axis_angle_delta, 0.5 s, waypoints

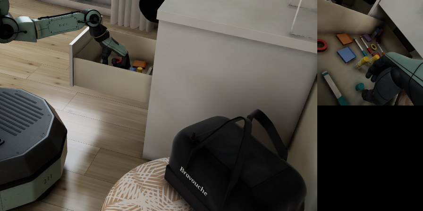R 469 -261 373, -12 1 -99, 63 -77 -9, 33, tips 20 30 149, 31 82 150, 8 82 150, -13 49 80. Camera -809 -1072 1271, 75 34 -58, 48 -87 11

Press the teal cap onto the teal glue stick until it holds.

position: 0.1 -0.3 -5.3; rotation: -0.57 -0.81 -0.17 0.1; thumb: 0.0 0.0 0.0; index: 0.0 0.0 0.1; middle: 0.0 -0.1 0.1; ring: 0.0 0.0 0.0
